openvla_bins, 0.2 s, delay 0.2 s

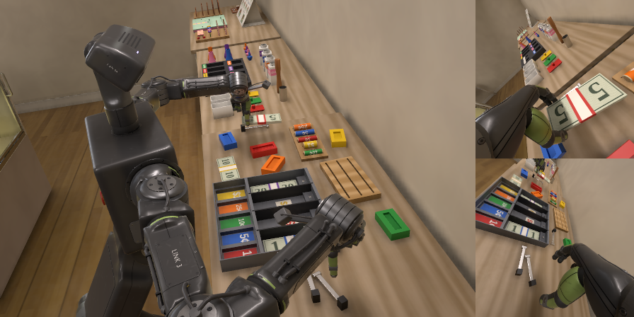R 210 205 877, 13 84 53, 29 -54 79, 77, tips 15 1 124, 24 92 126, 6 93 125, -10 41 66, -22 39 59. L 38 -160 1652, 12 84 52, 3 52 -85, 59, tips 15 -11 125, 23 -85 125, 6 -85 125, -10 -42 56, -22 -41 51. Base. Camera 847, -12 -84 -53

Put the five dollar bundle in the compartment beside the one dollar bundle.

128 128 128 128 128 128 203 128 128 128 128 128 128 128 128 128 128 128 128 128 128 128 133 137 110 131 152 146 119 128 128 128 128 128 128 128 128 128 128 128 128 128 128 128 128 128 128
